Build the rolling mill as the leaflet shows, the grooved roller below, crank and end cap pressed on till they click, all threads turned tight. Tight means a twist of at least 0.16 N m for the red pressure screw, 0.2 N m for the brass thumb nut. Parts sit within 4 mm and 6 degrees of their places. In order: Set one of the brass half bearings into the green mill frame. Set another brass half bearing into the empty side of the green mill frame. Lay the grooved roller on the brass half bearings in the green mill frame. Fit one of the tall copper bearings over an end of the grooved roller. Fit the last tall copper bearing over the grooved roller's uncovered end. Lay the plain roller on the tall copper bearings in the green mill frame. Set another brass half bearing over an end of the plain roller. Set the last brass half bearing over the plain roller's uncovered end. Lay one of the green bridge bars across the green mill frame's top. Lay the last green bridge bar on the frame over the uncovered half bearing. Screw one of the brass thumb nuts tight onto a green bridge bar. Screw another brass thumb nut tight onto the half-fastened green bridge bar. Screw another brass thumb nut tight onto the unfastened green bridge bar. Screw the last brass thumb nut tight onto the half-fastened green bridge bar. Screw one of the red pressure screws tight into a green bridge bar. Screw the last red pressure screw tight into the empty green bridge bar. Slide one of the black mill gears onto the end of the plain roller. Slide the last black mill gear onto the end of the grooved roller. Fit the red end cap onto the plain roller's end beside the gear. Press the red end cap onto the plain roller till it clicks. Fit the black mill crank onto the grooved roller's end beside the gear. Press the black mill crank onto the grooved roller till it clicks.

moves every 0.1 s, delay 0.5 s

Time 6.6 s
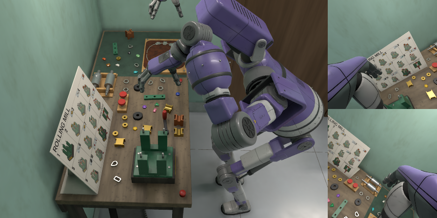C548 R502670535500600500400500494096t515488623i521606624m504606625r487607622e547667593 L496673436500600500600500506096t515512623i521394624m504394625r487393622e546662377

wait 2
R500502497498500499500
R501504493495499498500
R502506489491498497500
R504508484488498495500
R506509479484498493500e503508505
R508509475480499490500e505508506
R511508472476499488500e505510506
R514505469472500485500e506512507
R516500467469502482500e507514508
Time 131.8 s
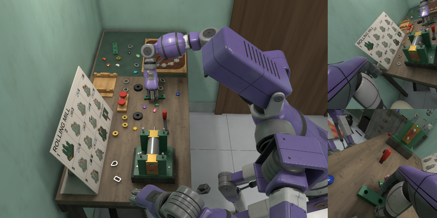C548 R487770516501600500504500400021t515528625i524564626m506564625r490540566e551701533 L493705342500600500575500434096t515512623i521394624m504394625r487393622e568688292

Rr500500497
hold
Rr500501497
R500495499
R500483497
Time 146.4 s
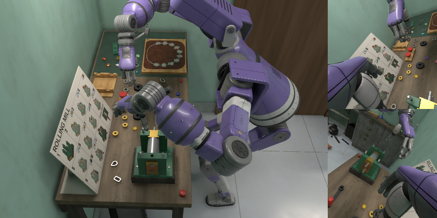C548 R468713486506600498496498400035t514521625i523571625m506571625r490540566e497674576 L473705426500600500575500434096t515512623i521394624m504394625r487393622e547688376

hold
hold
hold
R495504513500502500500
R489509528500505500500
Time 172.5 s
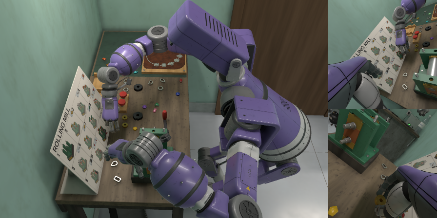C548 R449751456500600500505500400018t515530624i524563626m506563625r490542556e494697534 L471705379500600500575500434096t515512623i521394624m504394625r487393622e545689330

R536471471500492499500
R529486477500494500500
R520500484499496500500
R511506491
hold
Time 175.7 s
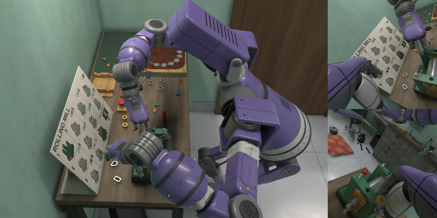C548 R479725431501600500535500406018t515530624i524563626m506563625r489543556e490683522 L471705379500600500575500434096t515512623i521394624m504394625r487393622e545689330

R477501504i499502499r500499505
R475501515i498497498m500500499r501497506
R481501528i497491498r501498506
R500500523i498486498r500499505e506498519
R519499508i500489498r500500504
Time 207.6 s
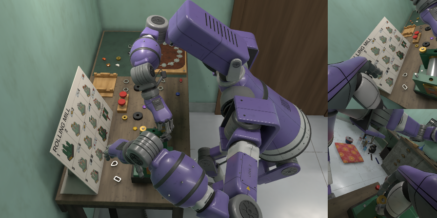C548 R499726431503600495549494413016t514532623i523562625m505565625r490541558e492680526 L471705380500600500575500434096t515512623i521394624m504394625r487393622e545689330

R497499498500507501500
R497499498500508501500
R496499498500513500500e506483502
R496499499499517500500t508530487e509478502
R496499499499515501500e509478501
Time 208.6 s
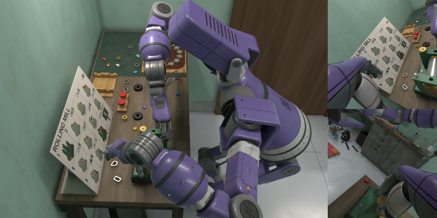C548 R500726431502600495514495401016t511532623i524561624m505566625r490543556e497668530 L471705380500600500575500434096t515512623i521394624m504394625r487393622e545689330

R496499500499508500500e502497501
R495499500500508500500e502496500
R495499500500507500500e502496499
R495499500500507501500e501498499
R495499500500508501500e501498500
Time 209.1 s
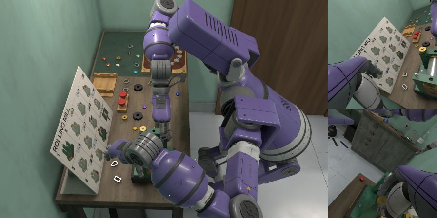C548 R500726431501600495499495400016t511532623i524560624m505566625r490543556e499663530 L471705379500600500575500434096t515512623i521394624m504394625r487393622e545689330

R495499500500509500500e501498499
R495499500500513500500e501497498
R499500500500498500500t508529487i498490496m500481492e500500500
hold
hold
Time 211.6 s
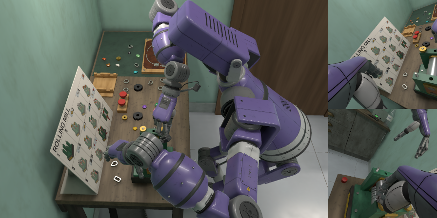C548 R501725429498600494452494412000t524552618i524559625m507563626r490543555e498660526 L471705379500600500575500434096t515512623i521394624m504394625r487393622e545689330

R497493505501485501500t491489503i500501499m500495497r500499503
R495496505501471501500t491483503i500508500m499502498r500499505
R495498503500463500500t496481503i500513501m499508499r500497509e492533513
R496498500500459501500t498483502i500511501m500508500e484553504
R497499500500460500500t499491501r500499505e482554495
R498500500500473500500t500497500m500502500r500500502
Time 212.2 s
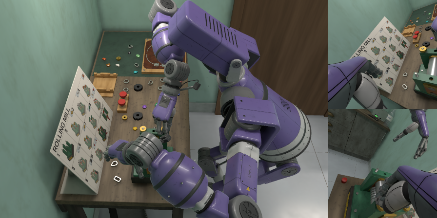C548 R501723429498600494453494412000t524546621i523558625m507564627r490544555e498661526 L471705379500600500575500434096t515512623i521394624m504394625r487393622e545689330

hold
R501504500
R501508501
R500509501
R499508500t500504500i500496500m500497500
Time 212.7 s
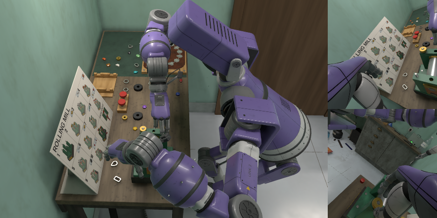C548 R499722430500600495506495400031t515524625i523570626m506570625r490540565e493680530 L471705380500600500575500434096t515512623i521394624m504394625r487393622e545689330

Rt500509500i500491500m500491500
Rt500507500i500493500m500493500
R500500500t501510498i500495499m500496499r500500499
Rt502520493i499490496m500493496r500500497
Rt504531487i498485494m499488494
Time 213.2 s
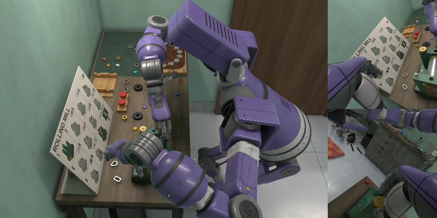C548 R499724430501600495522495403033t515523624i523571626m506571625r490540566e492684529 L471705379500600500575500434096t515512623i521394624m504394625r487393622e545689330

Rt504531486i497484494m499487494r500500497
Rt504532486i497482494m499486494r500500497
hold
Rr500500497
hold
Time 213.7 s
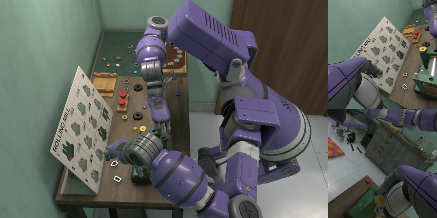C548 R499726430501600495522495403019t515530624i524565626m506564625r490540565e492684529 L471705379500600500575500434096t515512623i521394624m504394625r487393622e545689330

R500500499500501500500r500501497
R500500499500507500500
R500499499500514500500
R500499499499518500500r500501498
R500499499499518500500e505483504
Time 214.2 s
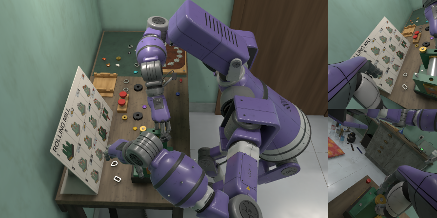C548 R499726431501600495522495403017t515532624i524564625m505563624r490540560e492684529 L471705379500600500575500434096t515512623i521394624m504394625r487393622e545689330

R500499499500518500500
R500499499500518500500
R499499499500518500500
R499499499500518501500t511532486r500501500
R499499499500519501500
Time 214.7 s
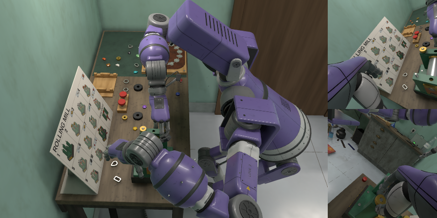C548 R499726430500600495506495400016t513532624i524563625m505562624r490542557e493681531 L471705380500600500575500434096t515512623i521394624m504394625r487393622e545689330

R498499500499518500500t514532486m500486494
R498499500499514500500
R497499500500510500500t518532486m500485493
R500500500500500500500
hold
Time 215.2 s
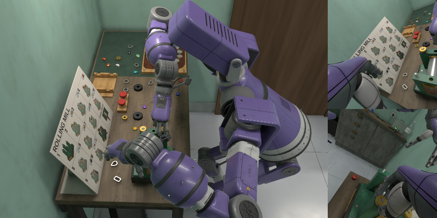C548 R499726430499600495476495403015t508532623i525562625m505563625r490542556e495674531 L471705379500600500575500434096t515512623i521394624m504394625r487393622e545689330

Rt520532485i496485494
hold
R500500500t521532485
Rt518532486
Rt511515495i498492497m500493497
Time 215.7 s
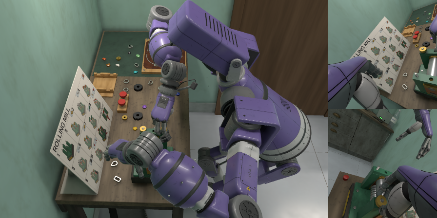C548 R499726430498600495459494409014t506533623i525561625m506564625r490543556e495672529 L471705379500600500575500434096t515512623i521394624m504394625r487393622e545689330

Rt499500500i500499500m500500501
Rt499499500i500501500m500501500
Rt500499500i500501500m500502500
Rt502499500i500502500
Rt502497500i500503500m500503500
Rt505490501i500509500m500509500r500498504
Rt507491501i499507500m500508500r500497506
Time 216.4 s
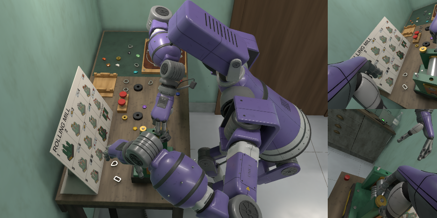C548 R499726430498600494461494408017t505531623i525562625m506565625r490543556e495673529 L471705379500600500575500434096t515512623i521394624m504394625r487393622e545689330

Rt506495501m500504500r500497507
Rt504499500m500499500r500499506
R500493500m500498500
R499483501
R497480506500501500500t501500500r500500501
R494485515500502500500
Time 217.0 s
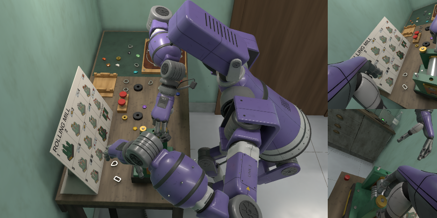C548 R499726430498600495460494408034t510523624i525571625m506573625r490541559e495673529 L471705379500600500575500434096t515512623i521394624m504394625r487393622e545689330

R490494527500504500500
R484499540501506500500e519505540
R480504551501508499500e527509549
R477508559501510499500e534514553
R475511563501511500500e539518552
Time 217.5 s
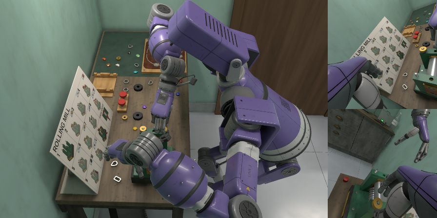C548 R499721430498600494460494408035t514522624i524572625m506572625r490540565e496670531 L471705379500600500575500434096t515512623i521394624m504394625r487393622e545689330

R475512563501512500500
R476513562501513500500
R475514564501515499500
R475515564501515499500
R475515563501515500500
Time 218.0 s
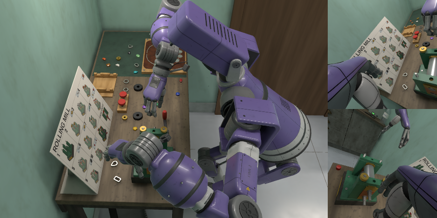C548 R490720453498600495449495414035t515522624i524572625m506572625r490540566e508674552 L471705379500600500575500434096t515512623i521394624m504394625r487393622e545689330

R475515561501515500500e536511516
R475516562501516500500e531508512
R476516561502516500500
R475518563502516499500
R475518563501516499500
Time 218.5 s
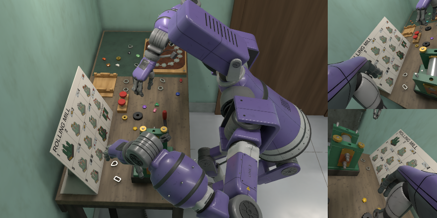C548 R478727486498600496430496429035t515522624i524572625m506572625r490540566e530685572 L471705379500600500575500434096t515512623i521394624m504394625r487393622e545689330

R476518561501516500500
R476519561501516500500
R475519562501516500500
R475520562501515499500
R475520561500514500500e490499499
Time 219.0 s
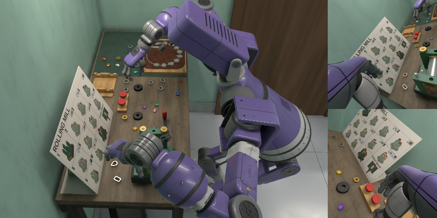C548 R465736519498600499413498451035t515522624i524572625m506572625r490540566e545690578 L471705379500600500575500434096t515512623i521394624m504394625r487393622e545689330

R476521559500513500500e486500496
R475521561501512500500
R477524557501511500500
R477525556501510500500
R480524547501508500500
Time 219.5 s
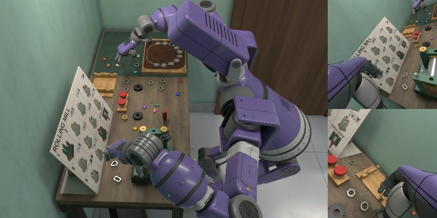C548 R453746551499600499403499477035t515522624i524572625m506572625r490540566e547693579 L471705379500600500575500434096t515512623i521394624m504394625r487393622e545689330

R484523534501506500500
R490517520501504501500
hold
hold
R499500499
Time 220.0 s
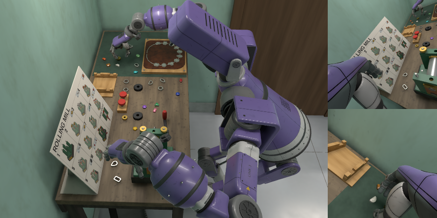C548 R441758582500600499400500498035t515522624i524572625m506572625r490540566e537696575 L471705379500600500575500434096t515512623i521394624m504394625r487393622e545689330

hold
hold
R498500499
R497502498
R496503498499499500500
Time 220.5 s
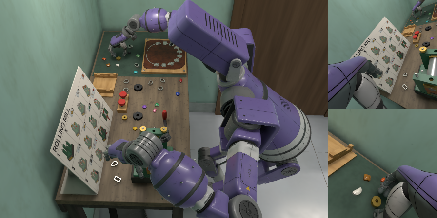C548 R437765592500600500400500504035t515522624i524572625m506572625r490540566e530699572 L471705379500600500575500434096t515512623i521394624m504394625r487393622e545689330

R496504498
R497505499
R499506499
R500506500
R500506500
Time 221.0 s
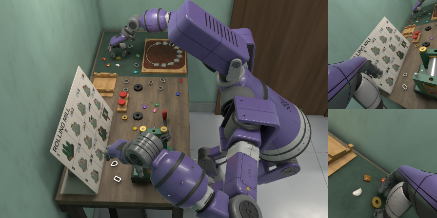C548 R436765592500600500400500504035t515522624i524572625m506572625r490540566e529700572 L471705379500600500575500434096t515512623i521394624m504394625r487393622e545689330

R500506500
R500506500
hold
hold
Ri500499500m500499500
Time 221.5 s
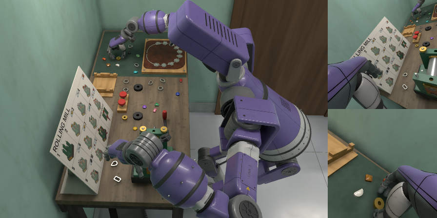C548 R435768591500600500400500503035t515522624i524572625m506572625r490540566e527701570 L471705379500600500575500434096t515512623i521394624m504394625r487393622e545689330

Rt500506500i500494500m500494500
Rt500511500i500488500m500488500
Rt500511500i500488500m500488500
Rt500509500i500495500m500495500
Rt501502499i499499499m500499499
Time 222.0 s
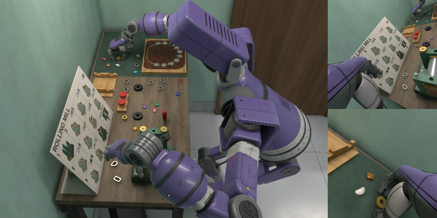C548 R435770591500600500400500503035t515522624i524572625m506572625r490540566e527702570 L471705379500600500575500434096t515512623i521394624m504394625r487393622e545689330

Rt501508497i499497498m500497497r500501498
Rt502513496i498494498m499493497r500500497
Rt501514496r500500497
Rt501514496i499493498r500500497
Rm500493497r500500497
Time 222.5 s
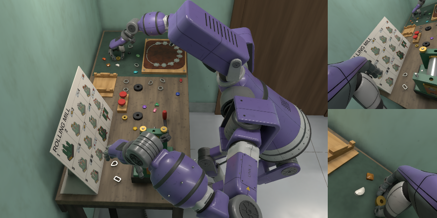C548 R435770591500600500400500503020t515528625i525562626m507563626r490540566e527702570 L471705379500600500575500434096t515512623i521394624m504394625r487393622e545689330

Rr500500497
Rr500500497
R500499500
R500491500r500501498
R500479500e504486503
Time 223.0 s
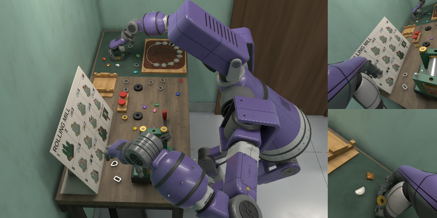C548 R435770591500600500400500503018t515529624i524562625m506563625r490540562e527702570 L471705379500600500575500434096t515512623i521394624m504394625r487393622e545689330

R500471500e504485504
R500470500t500513496r500501499e506487503
R501480500
R500490500
Rr500501499
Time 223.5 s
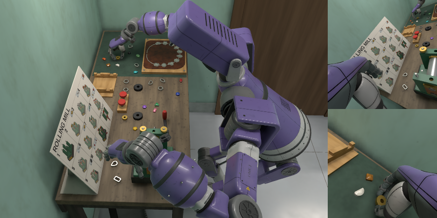C548 R435768591500600500400500503018t515529624i524562625m506563625r490541558e527702570 L471705379500600500575500434096t515512623i521394624m504394625r487393622e545689330

hold
hold
B496503500
B486509500
B473517500
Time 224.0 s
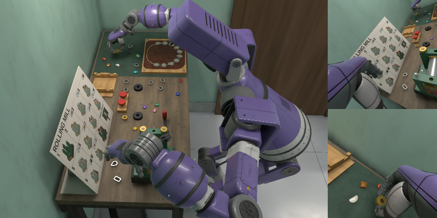C548 R435757591500600500400500503018t515529624i524562625m506563625r490542557e529696572 L471705379500600500575500434096t515512623i521394624m504394625r487393622e545689330

B461524500
B453529500
B448533500
B450532501
B453530501
B460526500
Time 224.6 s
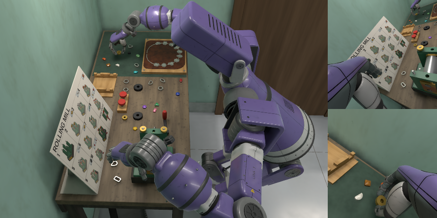C548 R440758588500600499400500503018t515529624i524562625m506563625r490543556e534697568 L475705376500600500575500434096t515512623i521394624m504394625r487393622e551689326

B471519500
B482511500
hold
hold
hold
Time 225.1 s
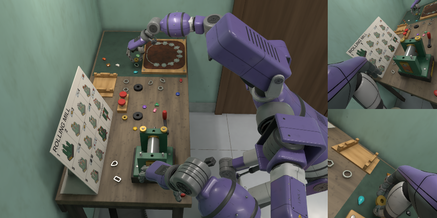C548 R465757570500600500400500503018t515529624i524562625m506563625r490543556e559696551 L501705359500600500575500434096t515512623i521394624m504394625r487393622e576689309

R500500500
hold
hold
hold
hold
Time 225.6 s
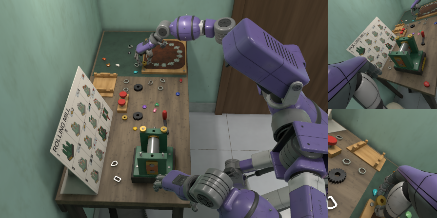C548 R473757565500600500400500503018t515529624i524562625m506563625r490543556e567696546 L509705354500600500575500434096t515512623i521394624m504394625r487393622e584689304

hold
R501495487500498500500
R502489472500496500500
R502482456500494500500
R502479445500492500500
R502476436500489500500
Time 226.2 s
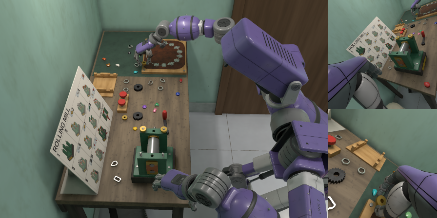C548 R473757565500600500400500503018t515529624i524562625m506563625r490543556e567697546 L509705354500600500575500434096t515512623i521394624m504394625r487393622e584689304

R503476434499487500500e499489500
R503476433499486500500e496489498
R502477435500486500500e490490495
R502478433500485499500e487491493
R502477433499484499500e482490490
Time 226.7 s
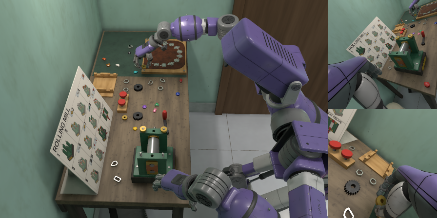C548 R474751549500600500400500495018t515529624i524562625m506563625r490543556e571694548 L509705354500600500575500434096t515512623i521394624m504394625r487393622e584689304

R503479434499484499500e480491488
R502478435499484500500e477491485
R502479435500484500500e475489482
R503479433500483500500e472489478
R503480432500483500500e472487475
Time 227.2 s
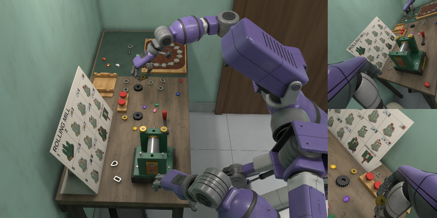C548 R475739514500600500405500470018t515529624i524562625m506563625r490543556e568688546 L509705354500600500575500434096t515512623i521394624m504394625r487393622e584689304

R503481434499484500500
R502481433499484500500
R502482432499484500500
R502484432500485500500e471490459
R503484431500485500500e473489455
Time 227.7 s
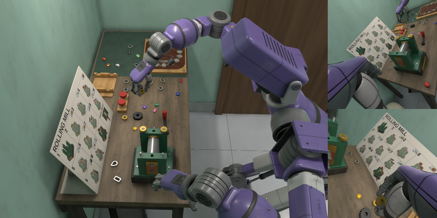C548 R476728480500600500417500444018t515529624i524562625m506563625r490543556e555683538 L509705354500600500575500434096t515512623i521394624m504394625r487393622e584689304

R503487432500486500500e476490452
R503491432499488500500e477495448
R502496435499490501500e481499449
R502502441499491501500e485503452
R502511454499493500500e490506463
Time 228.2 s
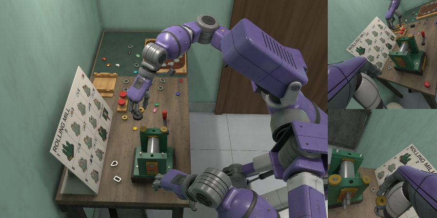C548 R477718445501600500437500423018t515529624i524562625m506563625r490543556e540678520 L509705354500600500575500434096t515512623i521394624m504394625r487393622e584689304

R501518471500495500500
R500514488
R500506497
hold
hold
